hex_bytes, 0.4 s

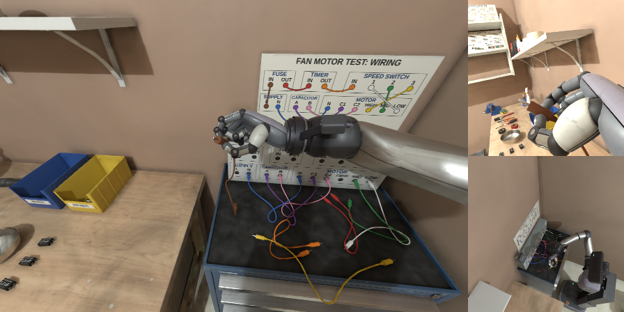R -27 167 247, -85 33 -41, -51 -36 78, 3, tips 14 27 90, 15 47 92, 5 38 52, -9 36 47. Base. Head 6 38. Camera 1529, 0 61 79, 100 0 0

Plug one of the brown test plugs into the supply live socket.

8C869B4D66AF8C97B9FFF800800800800800800800800800800800800800800800800800
